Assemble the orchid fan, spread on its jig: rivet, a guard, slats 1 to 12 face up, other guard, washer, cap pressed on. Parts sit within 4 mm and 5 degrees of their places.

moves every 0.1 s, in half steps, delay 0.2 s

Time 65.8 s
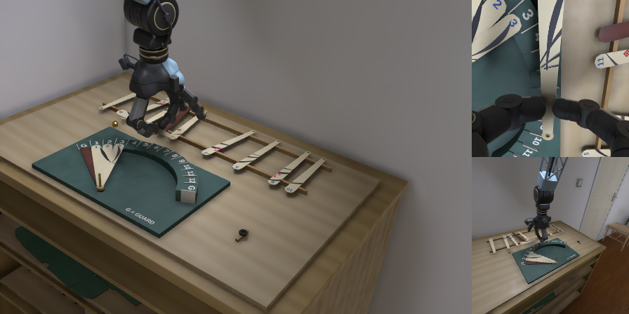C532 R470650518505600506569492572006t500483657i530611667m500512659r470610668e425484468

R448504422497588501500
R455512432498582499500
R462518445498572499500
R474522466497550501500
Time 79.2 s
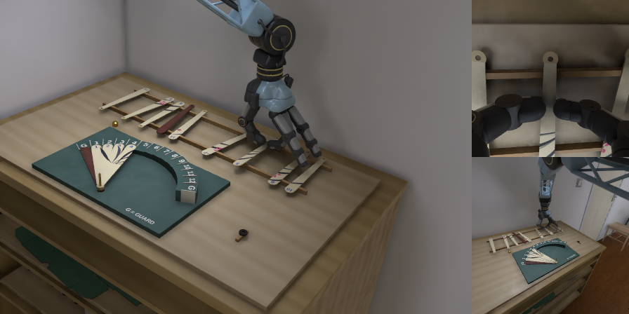C532 R535664535507600495580492440007t500483658i530620661m500513659r470619662e442539493

R442452473499420502500t500503499i500494504m500496499r500496503
R428454464499414502500i500495503r500497502
R421466461499412502500i500498501
R418476459501412503500t500504498i500499501m500495498
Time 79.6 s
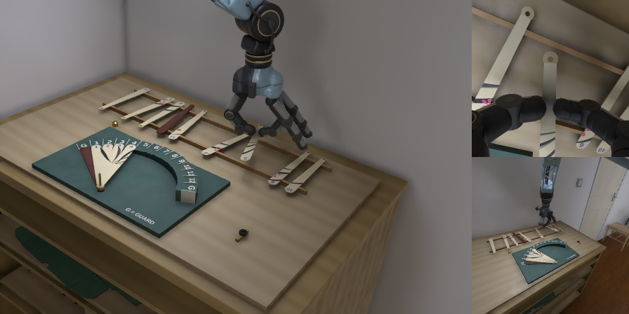C532 R527654531509600498598491481006t500483658i530613666m500513660r470612667e438522488

R418488459499412502500
R418496459498412504500
R417500461498412504500
R419500460498412504500
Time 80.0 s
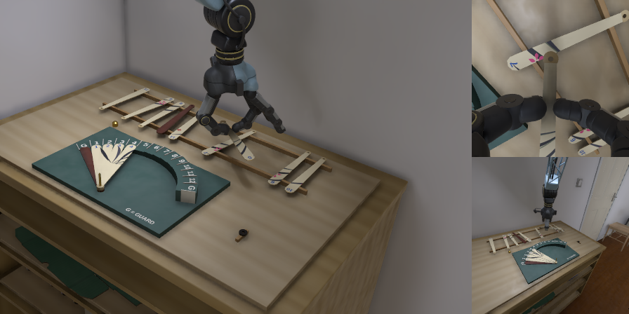C532 R510650523509600504590491542006t500484658i530611668m500513660r470611668e436502477

R419500460499412502500
R419498460501412503500
R418498459500412504500
R420500458498412504500
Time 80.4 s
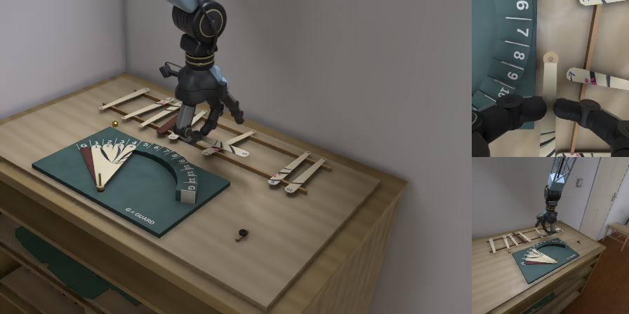C532 R494650515505600507549492587006t500484658i530611668m500513660r470611668e437492465

R419500462499412502500
R419500462499412502500
R419498460499412502500
R419500460499412502500
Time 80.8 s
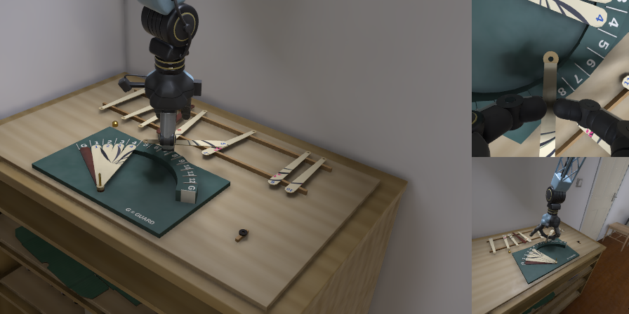C532 R477650507500600508490492599006t500484658i530611668m500513660r470611668e440485454

R419502462499412502500
R421504461499414502500
R432512466499420502500
R447518473499428502500
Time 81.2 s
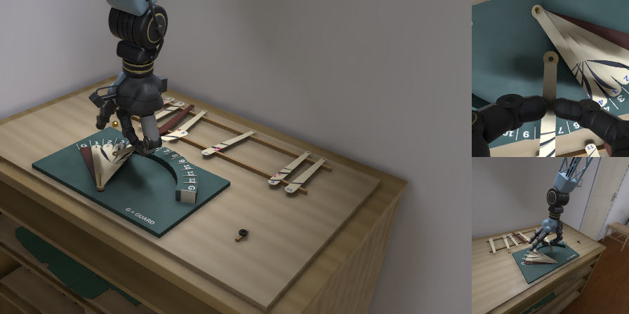C532 R461650499496600506433493574006t500484658i530611668m500513660r470611668e441481446

R464520483499450502500
R480518491499472502500
hold
hold
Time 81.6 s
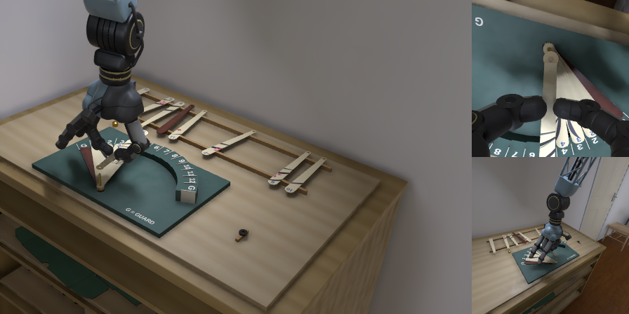C532 R451654494494600503408493539006t500484658i530611668m500513660r470611668e442481443

hold
R500500500
R500500500500500500500
R500502500
R502504501
R504510502503502499500
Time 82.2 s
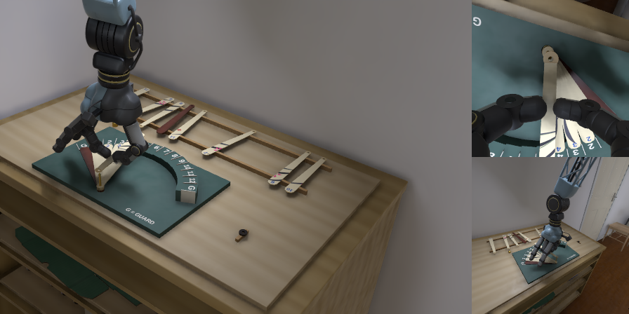C532 R450655494494600503407493537006t500484658i530611668m500513660r470611668e443482443

R502512501
R500514500
R500514500
R500518500
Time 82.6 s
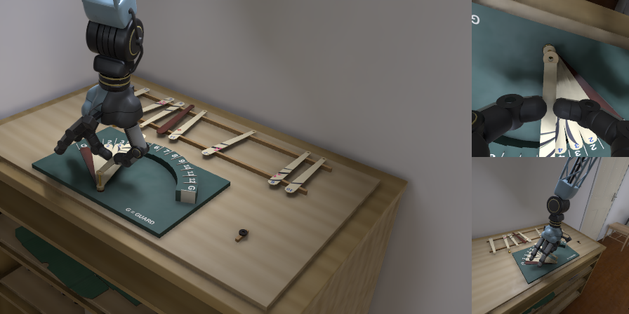C532 R451656494494600504408493537006t500484658i530611668m500513660r470611668e444483444

R498522499
R498524499
R500524500
R500518500
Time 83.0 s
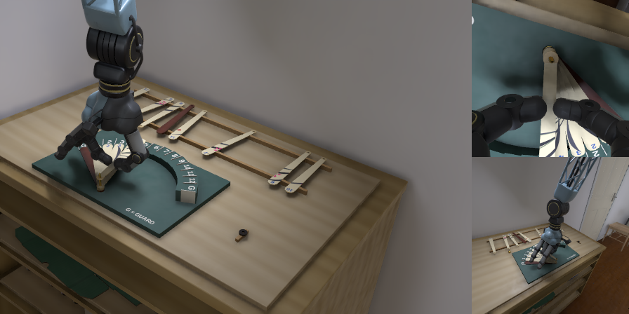C532 R451659494494600504408493537006t500484658i530611668m500513660r470611668e445485447

R500514500
hold
hold
Rt500502499m500494496
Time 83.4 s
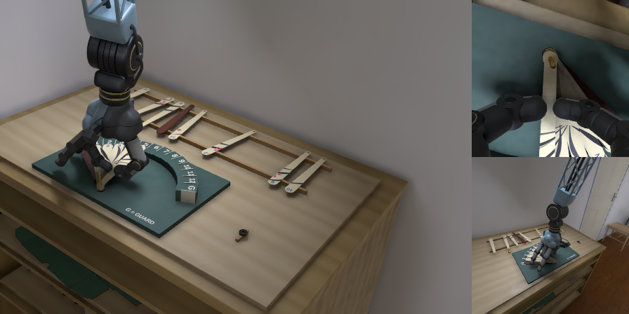C532 R451664494494600504408493537005t500484658i530611668m500513660r470611668e446488449

hold
hold
hold
hold
